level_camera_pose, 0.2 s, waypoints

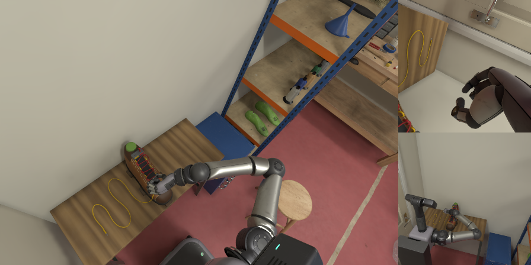R -53 807 258, -75 50 43, -51 -1 -86, 5, tips 14 27 90, 15 52 92, 6 36 62, -8 34 55. Base. Camera 1043, 14 84 52, 99 -17 0
R487702314425550543449499414005t500500500i500500500m500500500r500500500 B500500500

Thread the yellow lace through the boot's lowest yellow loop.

R476711301446576536442497418005
